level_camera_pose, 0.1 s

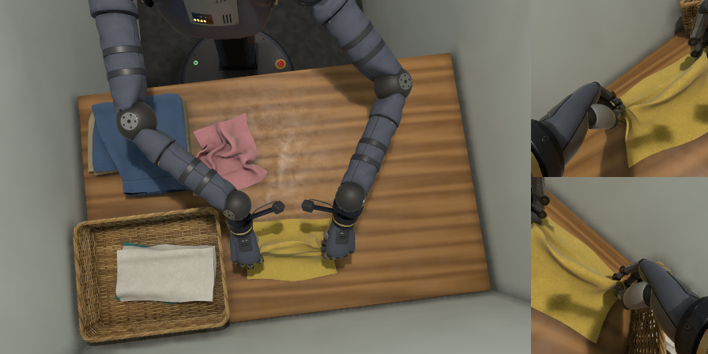R -34 1110 -105, 1 99 -13, 18 -13 -98, 0, tips 21 51 119, 31 62 125, 3 59 124, -13 56 121, -28 58 109. L 173 1109 -88, -11 99 -13, -1 13 99, 0, tips 23 -57 118, 21 -65 127, 5 -47 121, -13 -51 122, -27 -53 109. Base. Camera 1169, 0 100 10, 100 0 0
R491778224501599487518487402000t500500500i500500500m500500500r500500500l500500500 L543777228489599487499513599000t500500500i500500500m500500500r500500500l500500500 B500500500

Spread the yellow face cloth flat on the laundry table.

R492773224503598481517480403001t500526483i489477490m501490496l500499500 L544773228489598481499519598000t498478484i499533486m500502499
